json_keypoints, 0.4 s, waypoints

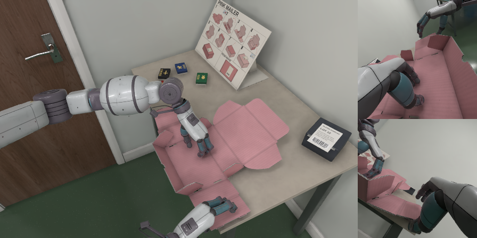R 661 -187 44, 70 -9 -71, 70 -9 70, 72, tips 22 11 153, 30 103 155, 6 103 155. L 789 73 24, 1 0 -100, -16 99 0, 38, tips 21 -29 154, 30 -88 155, 6 -88 155. Base. Camera 390 -424 864, 39 57 -72, 78 -62 -7
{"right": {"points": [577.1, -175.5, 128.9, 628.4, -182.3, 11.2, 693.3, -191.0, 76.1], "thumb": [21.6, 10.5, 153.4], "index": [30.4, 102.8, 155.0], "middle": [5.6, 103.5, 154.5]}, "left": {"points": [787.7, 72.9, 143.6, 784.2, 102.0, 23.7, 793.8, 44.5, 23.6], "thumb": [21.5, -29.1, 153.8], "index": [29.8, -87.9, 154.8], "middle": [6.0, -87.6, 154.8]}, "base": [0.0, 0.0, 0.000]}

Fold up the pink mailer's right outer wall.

{"right": {"points": [592.2, -161.6, 195.6, 644.6, -164.3, 78.7, 708.3, -167.6, 141.8], "thumb": [21.6, 13.5, 153.4], "index": [30.3, 103.0, 155.0], "middle": [5.6, 103.4, 154.5]}, "left": {"points": [787.1, 75.2, 124.2, 784.7, 94.4, 3.8, 791.9, 51.3, 4.7], "thumb": [24.2, -33.1, 154.0], "index": [29.8, -86.3, 154.6], "middle": [6.0, -87.0, 154.5]}, "base": [0.2, 0.0, 0.000]}
